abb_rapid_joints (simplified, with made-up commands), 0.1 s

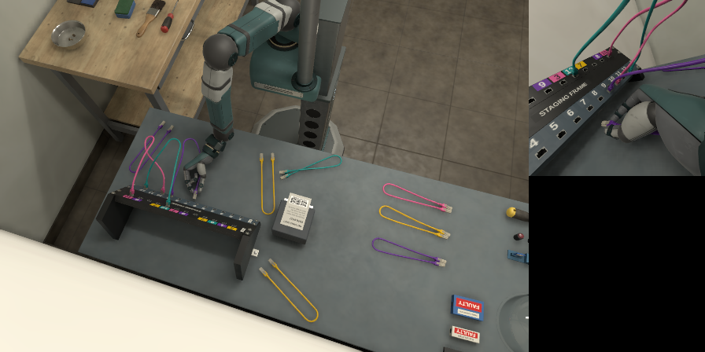R joints -72 63 111 -67 77, 221 599 866, -33 87 -36, 94 35 0, 3, tips 16 33 125, 16 58 126, 6 45 64. Torso joints 674. Base. Camera -213 934 2090, 16 -34 -93, -95 -30 -5
MoveAbsJ [-71.6,63.3,110.8,-67.4,77.3], v10, fine, tool0;
g_MoveTo 2.8;
Set_thumb [16.0,33.5,124.9];
Set_index [15.8,57.8,125.5];
Set_middle [6.4,44.6,64.5];
Set_torso [674.2];
Set_base [0.0,0.0,0.0];

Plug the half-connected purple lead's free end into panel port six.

MoveAbsJ [-73.0,57.7,116.3,-64.8,75.3], v300, fine, tool0;
g_MoveTo 0.0;
Set_thumb [15.8,42.8,121.7];
Set_index [16.8,49.6,122.7];
Set_middle [6.3,44.4,64.8];
